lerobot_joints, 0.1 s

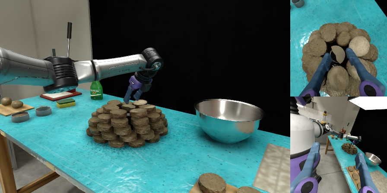R joints 49 25 -19 112 -53 80 -34, 356 -69 424, -39 92 -7, 92 39 1, 100. L joints 40 69 -25 61 -148 104 103, 378 783 141, -32 48 -82, 80 60 5, 43. Torso joints 231. Camera 311 -45 385, 14 95 -28, 99 -15 1
{"right_j1.pos": 49.4, "right_j2.pos": 24.9, "right_j3.pos": -18.8, "right_j4.pos": 112.5, "right_j5.pos": -53.1, "right_j6.pos": 79.5, "right_j7.pos": -33.8, "right_grip.pos": 100, "left_j1.pos": 40.3, "left_j2.pos": 68.6, "left_j3.pos": -25.0, "left_j4.pos": 61.2, "left_j5.pos": -147.7, "left_j6.pos": 104.0, "left_j7.pos": 102.8, "left_grip.pos": 43, "t1.pos": 231.3}

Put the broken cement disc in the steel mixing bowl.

{"right_j1.pos": 49.5, "right_j2.pos": 24.9, "right_j3.pos": -18.8, "right_j4.pos": 112.5, "right_j5.pos": -53.1, "right_j6.pos": 79.5, "right_j7.pos": -33.8, "right_grip.pos": 100, "left_j1.pos": 39.8, "left_j2.pos": 68.5, "left_j3.pos": -24.9, "left_j4.pos": 61.2, "left_j5.pos": -147.6, "left_j6.pos": 103.5, "left_j7.pos": 103.0, "left_grip.pos": 43, "t1.pos": 231.2}
